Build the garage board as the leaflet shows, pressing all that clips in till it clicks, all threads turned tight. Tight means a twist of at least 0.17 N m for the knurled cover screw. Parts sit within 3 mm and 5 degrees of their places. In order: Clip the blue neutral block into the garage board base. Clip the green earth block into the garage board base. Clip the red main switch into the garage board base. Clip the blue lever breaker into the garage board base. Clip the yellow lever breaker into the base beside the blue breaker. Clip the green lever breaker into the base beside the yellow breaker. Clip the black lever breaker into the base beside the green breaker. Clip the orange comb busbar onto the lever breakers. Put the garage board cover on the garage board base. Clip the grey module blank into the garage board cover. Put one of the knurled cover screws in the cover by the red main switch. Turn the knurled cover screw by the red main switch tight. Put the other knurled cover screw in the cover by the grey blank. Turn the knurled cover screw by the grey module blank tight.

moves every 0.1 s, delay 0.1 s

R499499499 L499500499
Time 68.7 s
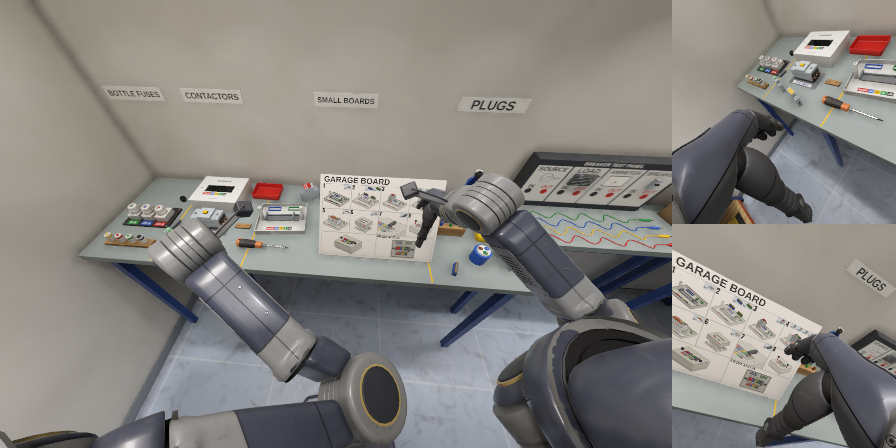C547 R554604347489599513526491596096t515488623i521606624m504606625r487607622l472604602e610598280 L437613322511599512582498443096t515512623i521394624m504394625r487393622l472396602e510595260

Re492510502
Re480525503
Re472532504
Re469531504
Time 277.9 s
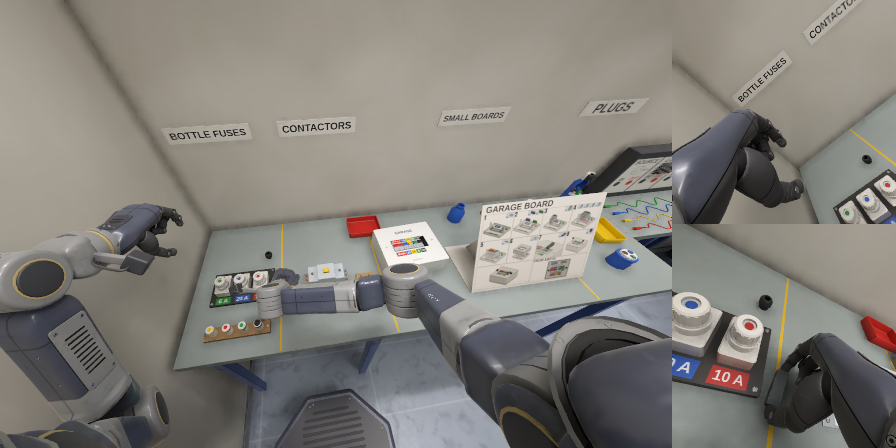C547 R456677337485599503509498600031t515513624i516574625m507544567r490540559l479540554e539610306 L416595328500592539500539408032t515485625i515422626m507456574r490460566l478461559e418626252

hold
R501488499i501490499m500501498r499501499l500501498
R501476499e504492508
R502463500e504488511
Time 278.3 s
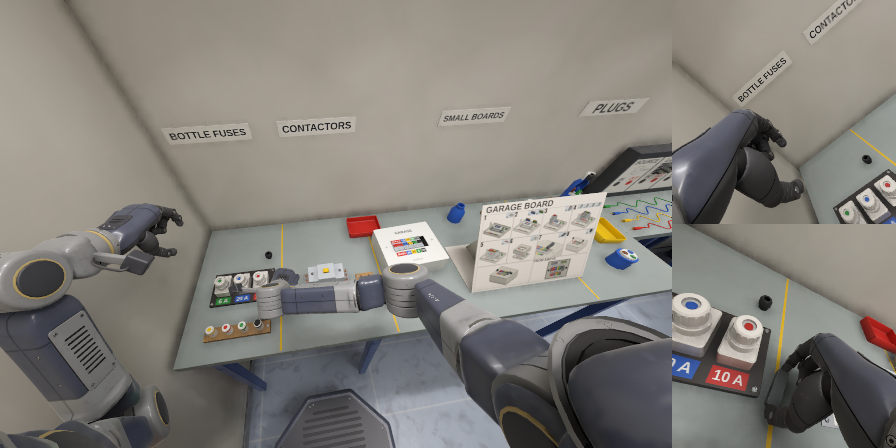C547 R456675337485599503509498600031t515513624i515575625m507544564r490541557l478541552e539610306 L416595328500592539500539408032t515485625i515422626m507456574r490460566l478461559e418626252

R503454500m500501499r500502499e505486512
R505449500e506485513
R511450503500499500500e511486513
R526462507500498500500e527491510
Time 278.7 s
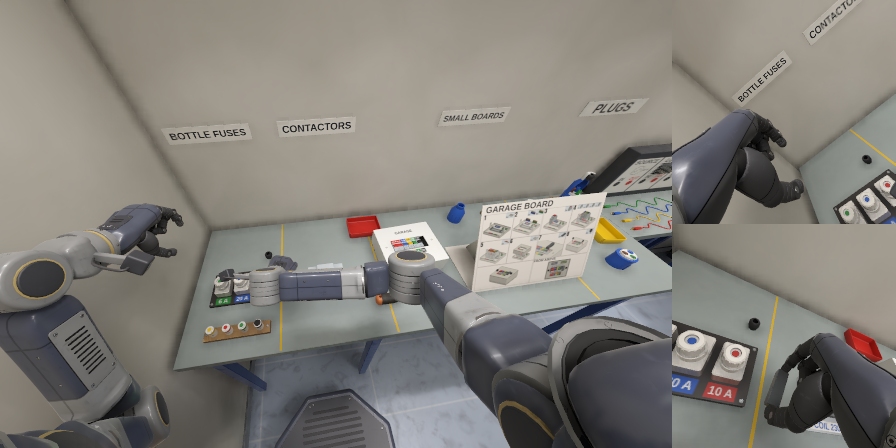C547 R457656337485599504509498600032t515513624i515575626m507545563r490543556l478542551e542604311 L416595328500592539500539408032t515485625i515422626m507456574r490460566l478461559e418626252

R542476512500497500500e542496505
R551489515500497500500e552501498
R554497516499497500500e555502492
R554500516499496500500e554501488
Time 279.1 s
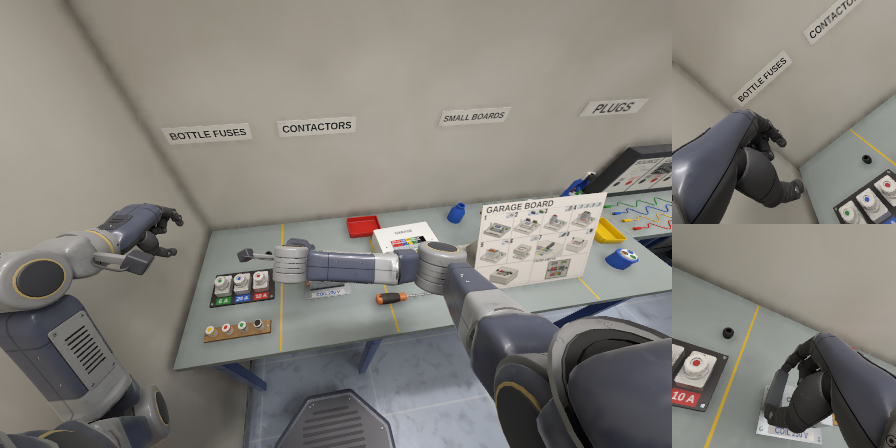C547 R473645342485599503505498600032t515513624i515575626m507545563r490543556l478542551e558602313 L416595328500592539500539408032t515485624i515422626m507456574r490460566l478461559e418626252

R553500516500496500500e553499484
R553500515500496500500e551497481
R553500516500497499500e548494479
R554500516500497499500e544493476
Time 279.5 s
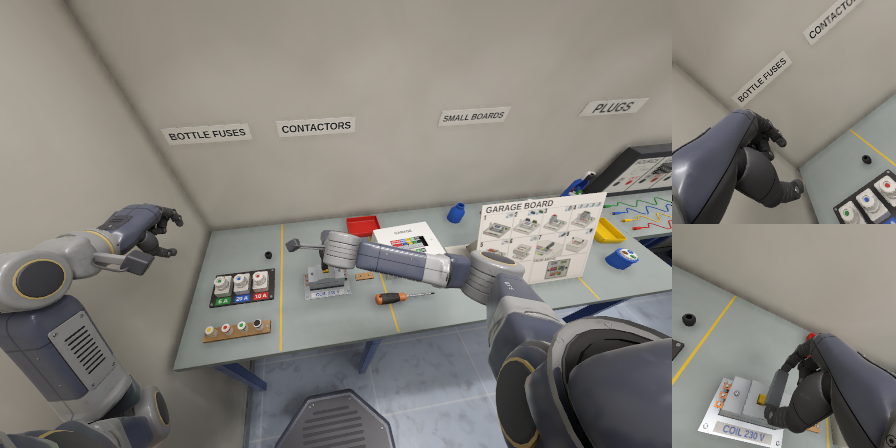C547 R499645351485599502498498600032t515513624i515574626m507545563r490543556l478542551e587601304 L416594328500592539500539408032t515485625i515422626m507456574r490460566l478461559e417626252

R554500516500496500500e542489474
R553500516500496500500e539487474
R553499516500497500500e535485475
R553499516500497500500e530484476
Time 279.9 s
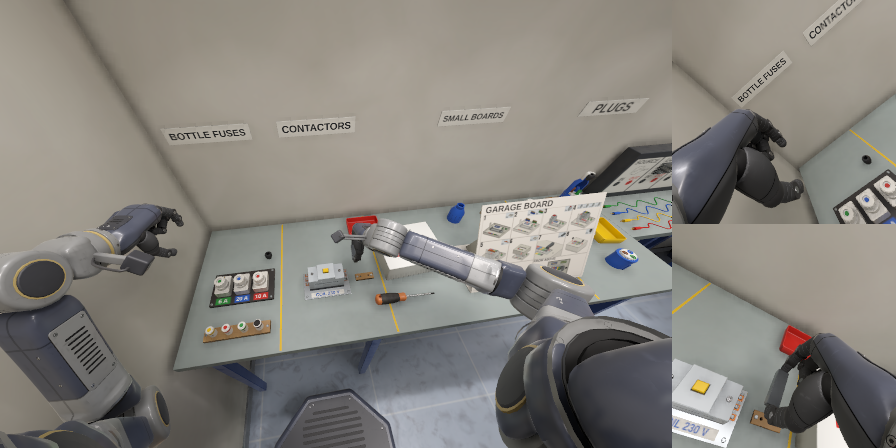C547 R519645357485599501493498600032t515513624i515574626m507545563r490543556l478542551e600598295 L416595328500592539500539408032t515485625i515422626m507456574r490460566l478461559e417627251

R553500516500497500500e526483478
R553500516500496500500e523481480
R553499516500496500500e519481483
R553499516500497500500e516481486
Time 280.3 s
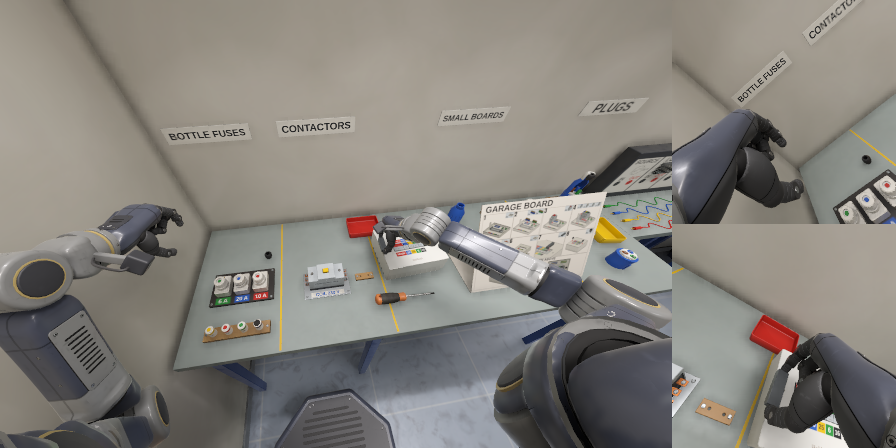C547 R542645365485599500488498599032t515513624i515574626m507545563r490543556l478542551e612590285 L416595328500592539500539408032t515485625i515422626m507456574r490460566l478461559e417626252

R552499515500496500500
R552499515500496500500
R551501515500496500500
R544510513500497500500
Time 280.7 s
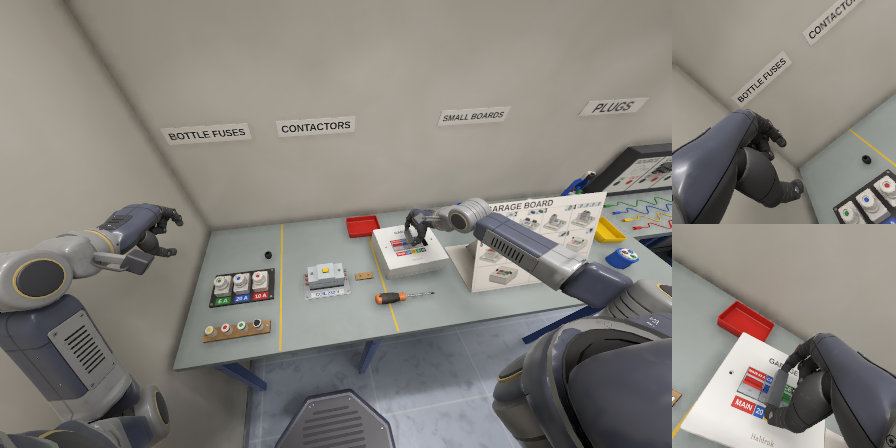C547 R568645373484599499482498598032t515513624i515574626m507545563r490543556l478542551e618583279 L416594328500592539500539408032t515485625i515422626m507456574r490460566l478461559e417626252

R534519510500497500500e496510501
R518522505
R506520501t499509499
R500511499
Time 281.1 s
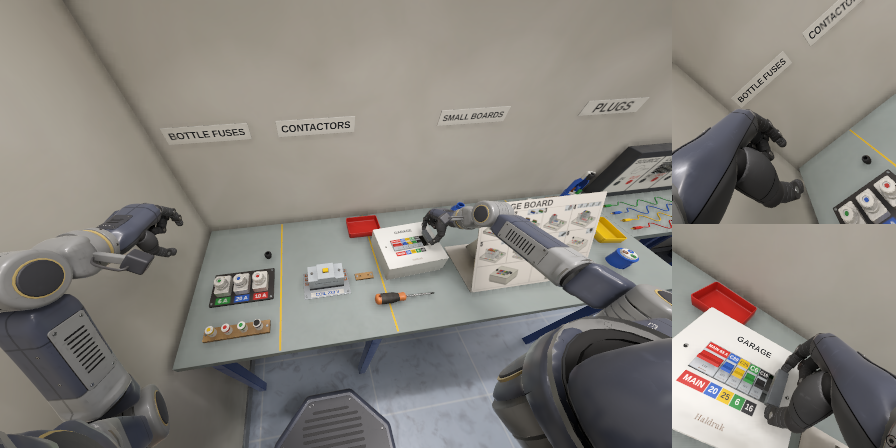C547 R581652377484599498479499598032t515513624i515574626m507545563r490543556l478542551e616586279 L415594328500592539500539408032t515485625i515422626m507456574r490460566l478461559e417626252

R499503498
hold
hold
hold
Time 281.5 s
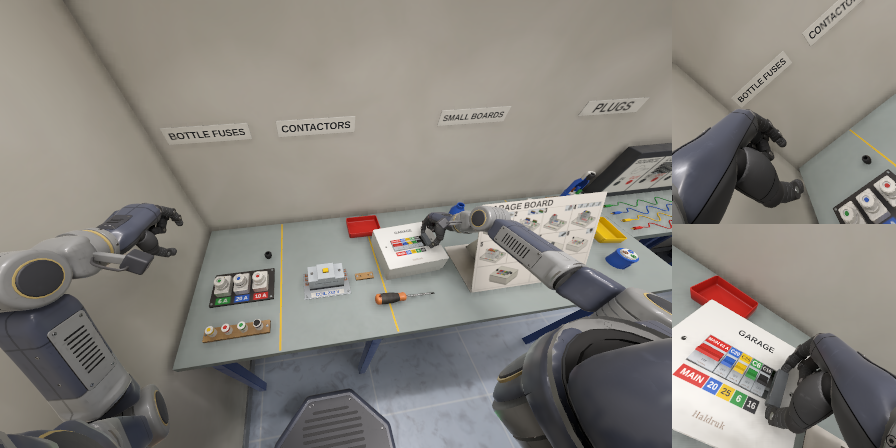C547 R581655377484599498479498598032t514513624i515574626m507545563r490543556l478542551e616588279 L416594328500592539500539408032t515485624i515422626m507456574r490460566l478461559e417626252

hold
R499499499
R498498499
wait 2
Rt501509499
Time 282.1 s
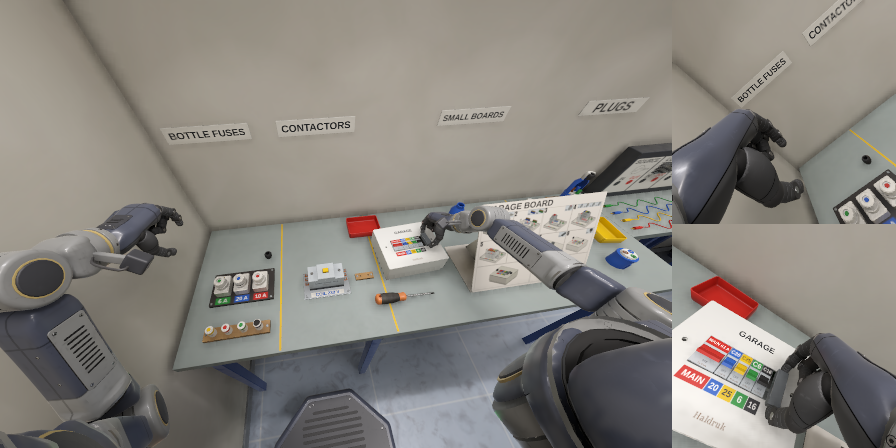C547 R580655377485599498479498598032t514513624i515574626m507545563r490543556l478542551e616588279 L416594328500592539500539408032t515485624i515422626m507456574r490460566l478461559e417626252

hold
R500500500501500500500
R499500501501501501500
R499501502501501503500
R499501502501501503500
R499502501501501502500
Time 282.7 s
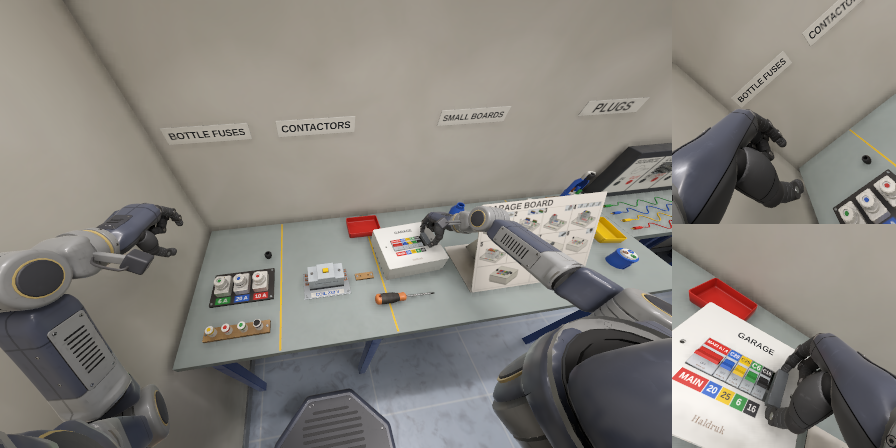C547 R580655378483598500480497598032t514513624i515574626m507545563r490543556l478542551e615589279 L416594328500592539500539408032t515485625i515422626m507456574r490460566l478461559e417626252

R499503501501501501500
R499504500501500501500
R499504499
R499503499
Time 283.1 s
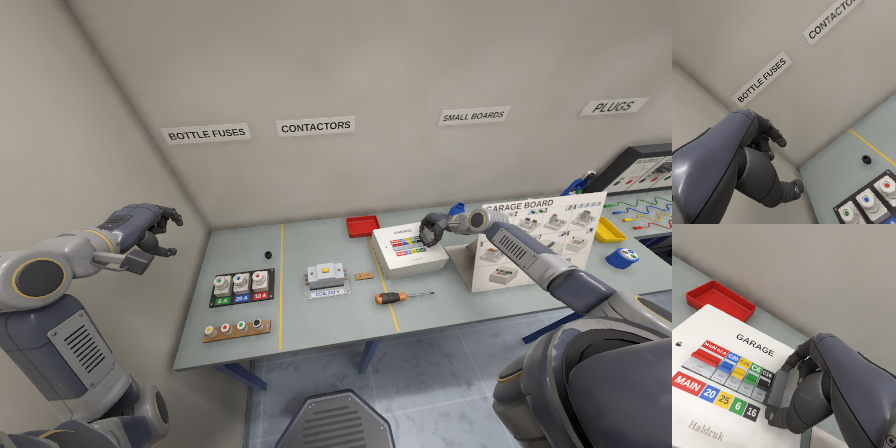C547 R580657379480598501481495598032t514513624i515574626m507545563r490543556l478542551e614592279 L415594328500592539500539408032t515485625i515422626m507456574r490460566l478461559e417626252

hold
hold
Rt502510500
hold
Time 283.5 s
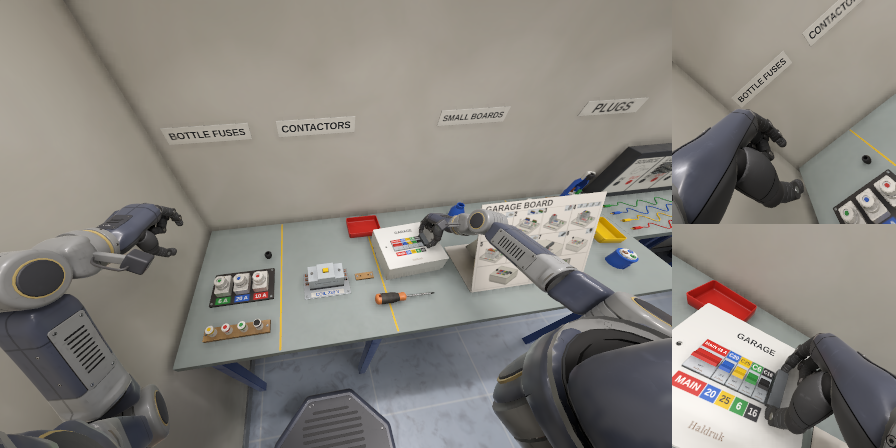C547 R580657379480598501481495598032t514512624i515574626m507545563r490543556l478542551e614592279 L416594328500592539500539408032t515485625i515422626m507456574r490460566l478461559e417626252

Rt501507500i501494499
Rt500502500i500498500
Rt500499500i500501500
R500500499t500498500i500502500
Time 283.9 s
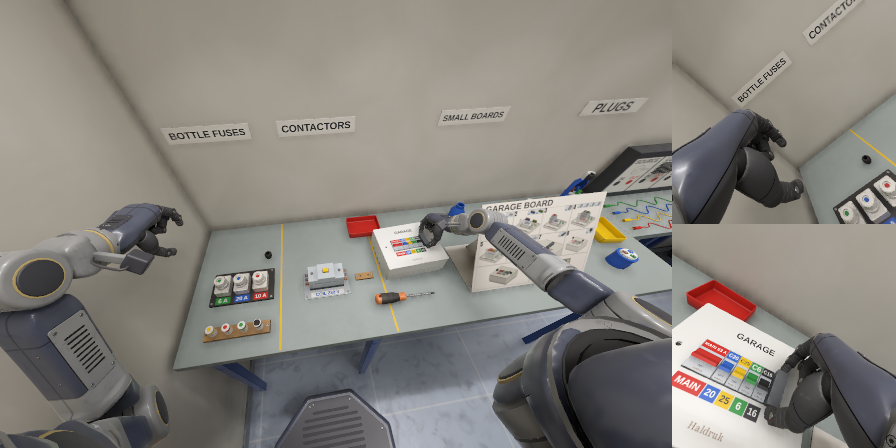C547 R580657379480598501481495598033t515512624i515575626m507545563r490543556l478542551e614592279 L416594328500592539500539408032t515485625i515422626m507456574r490460566l478461559e417626252

Rt500496500i500503500
R499498498501500497500t500495500i500505500m500500501
R498496498501500495500i500507500m500499505r500499502l500499501
R499495498501500494500t500498500m500499506r500498506l501498505e504487504
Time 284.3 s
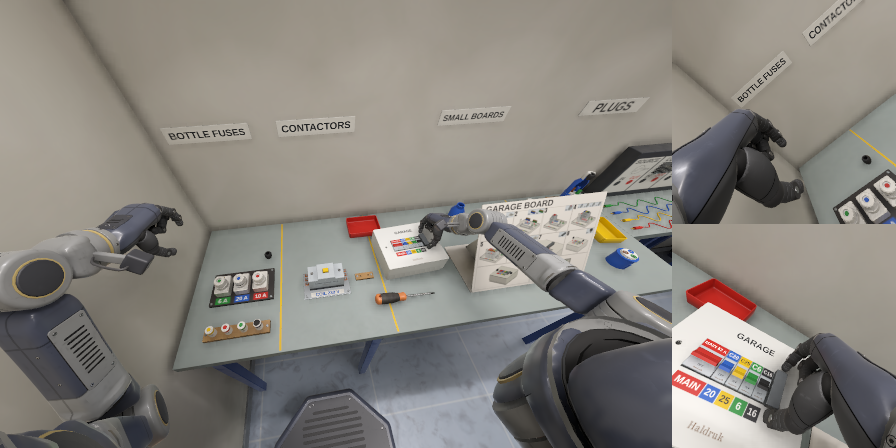C547 R580657379484599501480495598040t515507624i515580626m507545564r490543556l478542551e615590279 L415594328500592539500539408032t515485625i515422626m507456574r490460566l478461559e417626252

R499494498501500493500t500502500m500500506r500498504l500498504
R498494498500500492500t500504500m500500506r500498506l501499506
R498495498500500493500m500499505r500499505
R499495499501500494500l501500504
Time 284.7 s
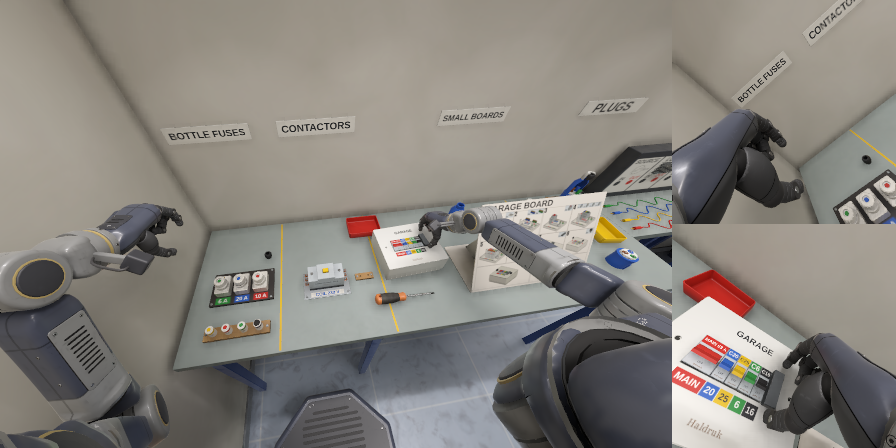C547 R580655378493600502480497598039t515509624i515583626m507544571r490540562l479539556e616586281 L415594328500592539500539408032t515485625i515422626m507456574r490460566l478461559e417626252

R500496499501500494500l500500502
R499497498m500500501r500500501
Rr500500501
R500499499
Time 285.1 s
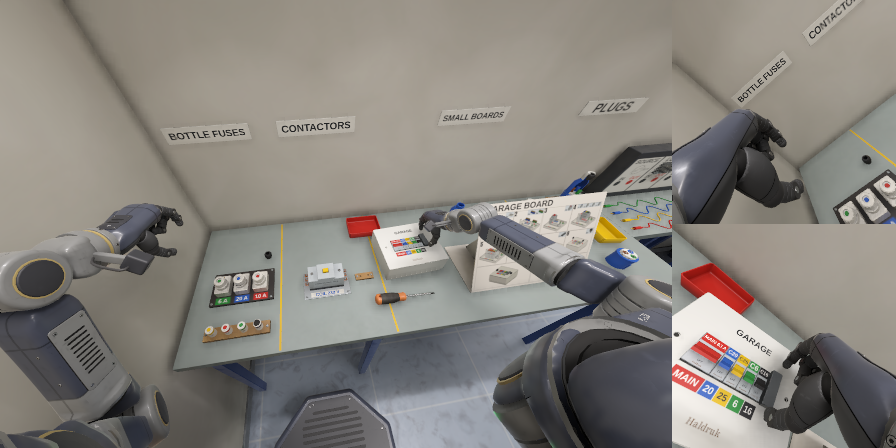C547 R580654378500600503480497598038t515511624i515583626m507543574r490540565l479539559e616584282 L416594328500592539500539408032t515485625i515422626m507456574r490460566l478461559e417626252

hold
Rt500505500i500495500
Rt500512500i500488500
hold
